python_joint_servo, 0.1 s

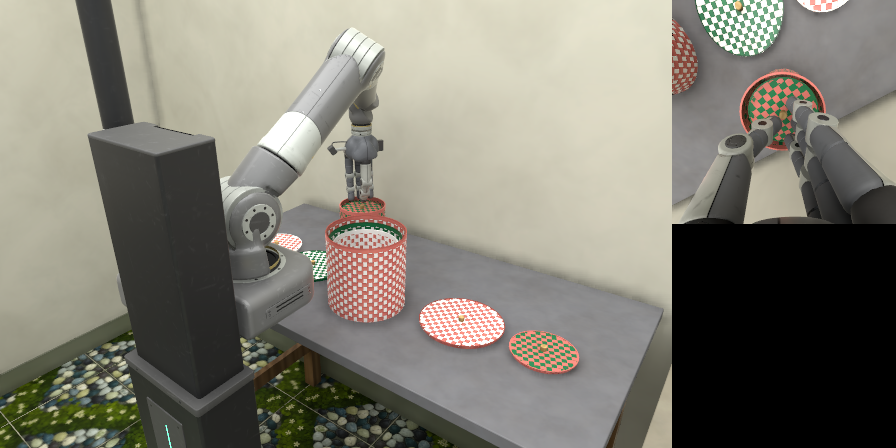R joints 11 48 44 82 -56 76 -37, 667 187 181, 0 0 -100, 58 81 0, 12, tips 0 -15 183, 30 11 189, 0 20 191, -30 12 189. Torso joints 774. Base. Camera -487 -698 718, 69 60 -41, 64 -77 -3
arm.servo_j([0.185, 0.835, 0.768, 1.428, -0.976, 1.321, -0.638])
arm.gripper.move(0.012)
arm.move_thumb(0.000, -0.015, 0.183)
arm.move_index(0.030, 0.011, 0.189)
arm.move_middle(0.000, 0.020, 0.191)
arm.move_ring(-0.030, 0.012, 0.189)
torso.move(0.774)
base.move(0.000, 0.000, 0.000)

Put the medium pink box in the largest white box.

arm.servo_j([0.190, 0.836, 0.780, 1.422, -0.986, 1.335, -0.641])
arm.gripper.move(0.027)
arm.move_thumb(0.000, -0.032, 0.184)
arm.move_index(0.030, 0.012, 0.189)
base.move(0.000, 0.000, -0.001)
